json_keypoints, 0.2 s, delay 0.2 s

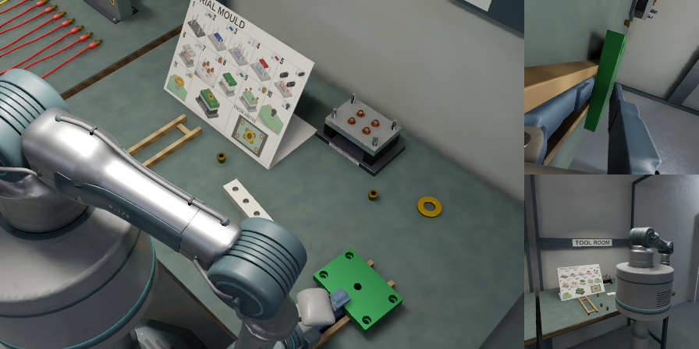R 381 -390 49, 98 -11 -18, 18 -2 98, 30. Base. Camera -115 -663 1156, 43 44 -79, 71 -70 0
{"arm": {"points": [264.2, -376.3, 70.4, 377.0, -389.3, 24.0, 386.0, -390.4, 73.3]}, "base": [0.0, 0.0, 0.000]}

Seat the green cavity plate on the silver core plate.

{"arm": {"points": [281.6, -378.7, 69.3, 394.4, -391.8, 22.9, 403.4, -392.9, 72.9]}, "base": [-0.1, 0.2, 0.000]}
